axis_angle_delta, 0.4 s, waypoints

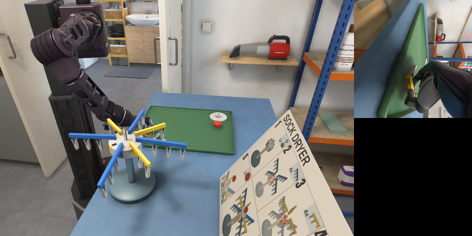R 292 -433 13, 51 -45 -73, 69 73 4, 3, tips 14 26 91, 16 46 92, 6 36 54, -8 34 49, -18 33 44. Base. Camera 291 -1194 556, 12 85 -52, 99 -14 -1

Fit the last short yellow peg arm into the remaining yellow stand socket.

position: -0.1 0.1 4.7; rotation: -0.98 -0.20 -0.01 0.5; gripper: 0.0; thumb: 0.1 0.3 -0.2; index: 0.1 -0.5 -0.3; middle: 0.0 0.1 0.0; ring: -0.1 0.2 -0.1; little: 0.0 0.1 -0.1
base: 0.0 0.0 0.0
